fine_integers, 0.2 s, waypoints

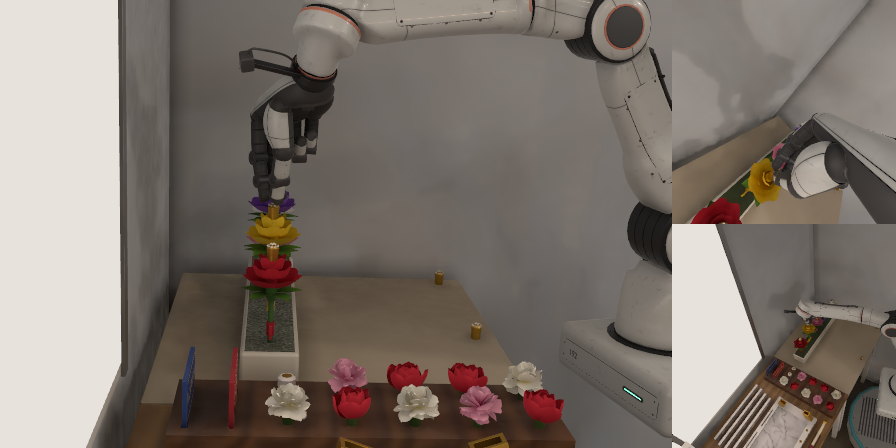R 675 -161 261, 0 0 -100, 10 -99 0, 0, tips 22 58 177, 34 76 178, 9 74 178, -14 57 94, -30 55 84. Base. Camera 1030 1157 553, -32 -92 -24, -95 31 5
67537,-16097,26145,31352,1649,-51,0,2172,5771,17654,3362,7595,17811,896,7384,17789,-1384,5713,9391,-2986,5508,8434,0,0,0

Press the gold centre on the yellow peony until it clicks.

67537,-16097,25745,31352,1649,-52,0,2172,6271,17454,3349,7411,17796,896,7084,17689,-1384,5713,9291,-2986,5608,8334,-53,-27,0
